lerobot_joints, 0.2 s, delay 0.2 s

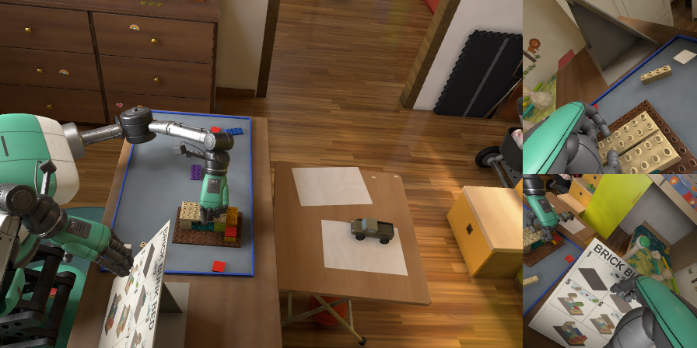R joints 159 63 -68 119 -75 112 -120, 423 -206 1032, 0 0 -100, 100 0 0, 96, tips 15 -12 123, 21 106 124, 4 106 125, -13 107 122, -28 104 102. L joints 119 32 -68 75 111 -88 -45, 629 72 839, -2 4 -100, 3 100 4, 11, tips 17 -28 107, 18 -63 108, 7 -45 63, -10 -42 56, -22 -41 51. Torso joints 28. Base. Camera 648 -717 1821, 10 70 -71, 99 -3 11
{"right_j1.pos": 159.0, "right_j2.pos": 62.6, "right_j3.pos": -67.7, "right_j4.pos": 119.0, "right_j5.pos": -75.0, "right_j6.pos": 111.5, "right_j7.pos": -120.3, "right_grip.pos": 100, "right_thumb_x.pos": 14.9, "right_thumb_y.pos": -12.0, "right_thumb_z.pos": 123.1, "right_index_x.pos": 21.1, "right_index_y.pos": 105.6, "right_index_z.pos": 124.2, "right_middle_x.pos": 3.9, "right_middle_y.pos": 106.3, "right_middle_z.pos": 125.3, "right_ring_x.pos": -12.5, "right_ring_y.pos": 106.7, "right_ring_z.pos": 121.6, "right_little_x.pos": -28.1, "right_little_y.pos": 104.4, "right_little_z.pos": 102.2, "left_j1.pos": 118.5, "left_j2.pos": 31.5, "left_j3.pos": -68.0, "left_j4.pos": 74.6, "left_j5.pos": 110.7, "left_j6.pos": -88.5, "left_j7.pos": -44.7, "left_grip.pos": 12, "left_thumb_x.pos": 17.4, "left_thumb_y.pos": -28.1, "left_thumb_z.pos": 107.3, "left_index_x.pos": 17.6, "left_index_y.pos": -63.5, "left_index_z.pos": 108.0, "left_middle_x.pos": 6.7, "left_middle_y.pos": -45.1, "left_middle_z.pos": 62.6, "left_ring_x.pos": -10.4, "left_ring_y.pos": -42.4, "left_ring_z.pos": 55.9, "left_little_x.pos": -21.9, "left_little_y.pos": -41.4, "left_little_z.pos": 51.3, "t1.pos": 27.7, "forward.pos": 0.0, "left.pos": 0.0, "turn_left.pos": 0.0}

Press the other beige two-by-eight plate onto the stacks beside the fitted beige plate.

{"right_j1.pos": 158.9, "right_j2.pos": 62.5, "right_j3.pos": -67.7, "right_j4.pos": 118.9, "right_j5.pos": -75.0, "right_j6.pos": 111.5, "right_j7.pos": -120.4, "right_grip.pos": 100, "right_thumb_x.pos": 14.9, "right_thumb_y.pos": -12.0, "right_thumb_z.pos": 123.1, "right_index_x.pos": 21.1, "right_index_y.pos": 105.6, "right_index_z.pos": 124.3, "right_middle_x.pos": 3.9, "right_middle_y.pos": 106.3, "right_middle_z.pos": 125.3, "right_ring_x.pos": -12.6, "right_ring_y.pos": 106.7, "right_ring_z.pos": 121.6, "right_little_x.pos": -28.1, "right_little_y.pos": 104.3, "right_little_z.pos": 102.2, "left_j1.pos": 118.2, "left_j2.pos": 31.7, "left_j3.pos": -68.0, "left_j4.pos": 74.6, "left_j5.pos": 110.5, "left_j6.pos": -88.4, "left_j7.pos": -45.0, "left_grip.pos": 0, "left_thumb_x.pos": 17.5, "left_thumb_y.pos": -34.9, "left_thumb_z.pos": 103.9, "left_index_x.pos": 19.6, "left_index_y.pos": -54.6, "left_index_z.pos": 104.1, "left_middle_x.pos": 6.7, "left_middle_y.pos": -45.1, "left_middle_z.pos": 62.6, "left_ring_x.pos": -10.1, "left_ring_y.pos": -42.3, "left_ring_z.pos": 56.0, "left_little_x.pos": -21.3, "left_little_y.pos": -41.0, "left_little_z.pos": 51.6, "t1.pos": 27.6, "forward.pos": 0.0, "left.pos": 0.0, "turn_left.pos": 0.0}
